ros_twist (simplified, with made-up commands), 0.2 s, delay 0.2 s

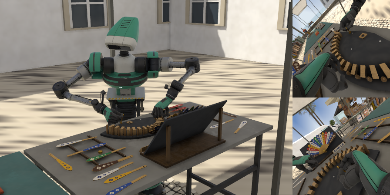R 511 9 75, 8 95 -29, 100 -8 -1, 0, tips 18 38 106, 20 53 108, 6 44 68, -10 41 61, -22 40 54. L 539 232 71, 0 1 -100, -41 91 0, 17, tips 17 -25 107, 17 -69 108, 6 -43 74, -10 -40 66, -21 -39 60. Base. Camera 2430 126 757, -96 1 -28, 2 100 -1

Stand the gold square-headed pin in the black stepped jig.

right_twist: {linear: {x: -0.004, y: -0.004, z: -0.043}, angular: {x: 0.05, y: -0.01, z: -0.04}}
right_gripper: {position: 0.000}
right_thumb: {thumb_x: 0.000, thumb_y: 0.000, thumb_z: 0.000}
right_index: {index_x: 0.000, index_y: 0.000, index_z: 0.000}
right_middle: {middle_x: 0.000, middle_y: 0.000, middle_z: 0.000}
right_ring: {ring_x: 0.000, ring_y: 0.000, ring_z: 0.000}
right_little: {little_x: 0.000, little_y: 0.000, little_z: 0.000}
left_twist: {linear: {x: -0.002, y: 0.000, z: 0.001}, angular: {x: 0.00, y: 0.00, z: 0.00}}
left_gripper: {position: 0.018}
left_thumb: {thumb_x: 0.000, thumb_y: 0.000, thumb_z: 0.000}
left_index: {index_x: 0.000, index_y: 0.000, index_z: 0.000}
left_middle: {middle_x: 0.000, middle_y: 0.000, middle_z: 0.000}
left_ring: {ring_x: 0.000, ring_y: 0.000, ring_z: 0.000}
left_little: {little_x: 0.000, little_y: 0.000, little_z: 0.000}
cmd_vel: {linear: {x: 0.000, y: 0.000}, angular: {z: 0.00}}
